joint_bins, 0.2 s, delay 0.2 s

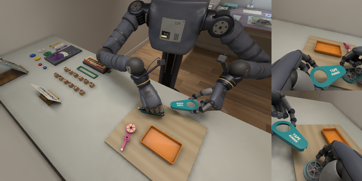R joints 59 18 -60 98 60 -69 34, 510 79 38, -21 27 -94, 77 64 1, 39, tips 15 9 125, 15 81 125, 6 44 74, -10 40 66, -21 40 59. L joints 2 58 -3 136 52 -58 75, 465 210 78, 20 -68 -71, -96 -27 -1, 34, tips 16 -13 125, 15 -79 126, 6 -45 63, -10 -43 55, -22 -42 50. Torso joints 590. Base. Camera 859 141 535, -60 -31 -74, -43 90 -3

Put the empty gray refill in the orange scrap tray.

128 128 128 128 128 128 128 94 128 129 128 128 126 128 128 128 128 128 128 128 128 128 128 128 128 128 128 128 128 128 49 128 128 128 128 128 128 128 128 128 128 128 128 128 128 128 128 128 128 128
